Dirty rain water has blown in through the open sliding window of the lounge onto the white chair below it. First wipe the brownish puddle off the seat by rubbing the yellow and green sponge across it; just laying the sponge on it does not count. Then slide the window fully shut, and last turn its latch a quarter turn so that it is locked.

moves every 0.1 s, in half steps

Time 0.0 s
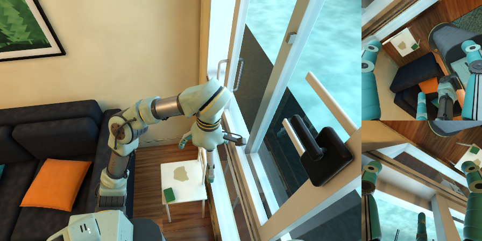C550 R544666256500600500490500599142t500418647i571541647m429541647e495634211 L512637331500600500510500400142t500582647i571459647m429459647e453617345

R496502499 L496506499t500499500i499500500m501500500
R494502498 L491518505t500491500i492505500m508505500
R490504497 L480538517499500504500t500488500i490506500m510506500
R481504497 L467564533498500506500t500491500i495503500m505503500
R471504497 L456588547498500509500t500492502i488507503m512507503
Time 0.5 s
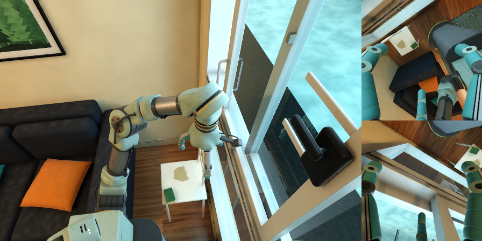C550 R543666255500600500490500599142t500418647i571541647m429541647e495634210 L509643334498600500510500400127t500571647i562464647m438464647e452619351

R460502498 L447608557497500510500t500502500i498501500m502501500
R453502497 L442624563498500512500t500501499i498501499m502501499
R450502495 L439634566498500512500t500500499
R445502493 L441640568498498512500t500491501i490506501m510506501
R444502492 L444644567498498512500t500477501i472516500m528516500
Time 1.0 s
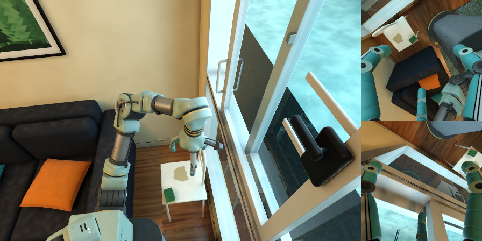C550 R534666255500600500490500599142t500418647i571541647m429541647e492632204 L499667347490600498510499401112t500566648i555469648m445469648e447632378

R444502492 L448646566498496512500t500501500i502499500m498499500
R448504493 L453650562499496510500e486604595
R454504493 L458652559499496510500i517490498m483490498e491614589
R461504494 L464654556501494508500t500505499e491616579
R471502494 L468656554502494507500
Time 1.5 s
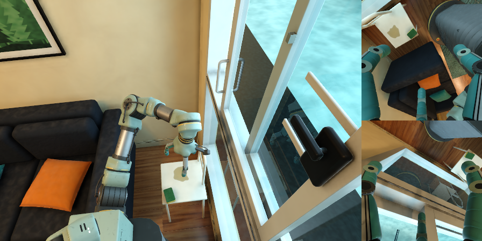C550 R525666254500600500490500599142t500418647i571541647m429541647e490632198 L490696360484599497513499401121t500569647i559466647m441466647e443654398

R481502495 L473658551503492505500
L477660546503492505500
R493502496 L481662541503490503500
L482664537504490501500
L483664533504490498500
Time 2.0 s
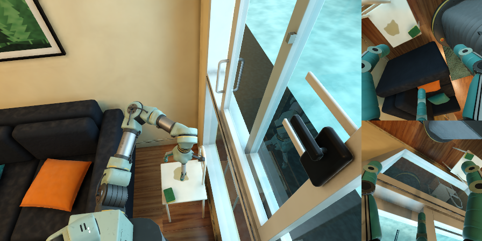C550 R524666254500600500490500599142t500418647i571541647m429541647e489631196 L487725368481598498519502402122t500569647i560466646m440466646e440674408

L483664530505490497500
L480664527504492495500e474592522
L475664524504492493500
L469664521505492491500
L462664518503492490500
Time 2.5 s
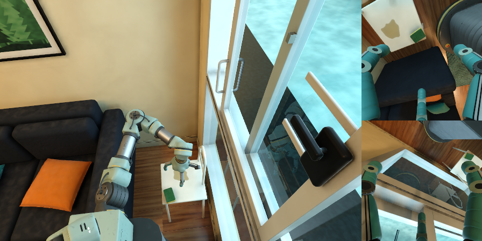C550 R524666254500600500490500599142t500418647i571541647m429541647e489631196 L483760375484599500525504403122t500569647i560466646m440466646e434692413

L453662516503494490500
L444658513502494488500
L436656511502496486500
L430652509500498484500
L425652508500498484500
